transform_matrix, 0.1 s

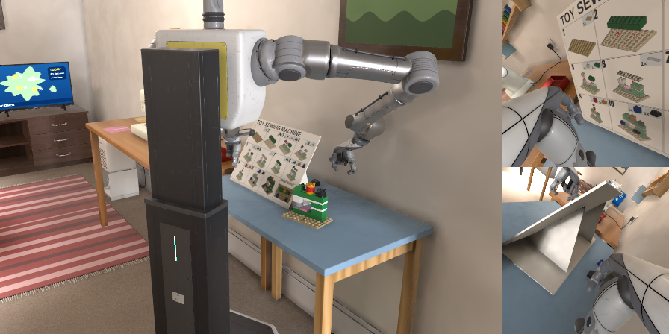R 525 -264 116, -1 0 -100, 34 94 0, 28, tips 15 20 122, 17 82 124, 7 47 80, -11 43 71. L 412 158 113, 0 0 -100, -87 -50 0, 29, tips 15 -19 122, 17 -81 123, 7 -47 80, -11 -44 71. Base. Camera -1109 -825 687, 82 49 -31, 51 -86 -1
right matrix: -0.940 0.341 -0.006 0.525 0.341 0.940 -0.001 -0.264 0.005 -0.003 -1.000 0.116; gripper: 0.028; thumb: 0.015 0.020 0.122; index: 0.017 0.082 0.124; middle: 0.007 0.047 0.080; ring: -0.011 0.043 0.071
left matrix: 0.501 -0.865 0.000 0.412 -0.865 -0.501 -0.002 0.158 0.002 0.001 -1.000 0.113; gripper: 0.029; thumb: 0.015 -0.019 0.122; index: 0.017 -0.081 0.123; middle: 0.007 -0.047 0.080; ring: -0.011 -0.044 0.071
base: 0.000 0.000 0.000

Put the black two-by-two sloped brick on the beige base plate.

right matrix: -0.940 0.342 -0.001 0.554 0.342 0.940 -0.001 -0.221 0.001 -0.001 -1.000 0.100; gripper: 0.029; thumb: 0.014 0.020 0.122
left matrix: 0.501 -0.866 0.000 0.412 -0.866 -0.501 -0.003 0.158 0.002 0.001 -1.000 0.113; gripper: 0.028; index: 0.017 -0.082 0.123
